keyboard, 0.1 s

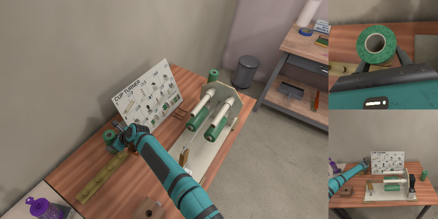R -249 877 538, -66 71 25, 35 0 94, 67. Base. Camera 948, 1 76 65, 100 -2 0

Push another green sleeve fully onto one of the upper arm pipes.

> r1 x3
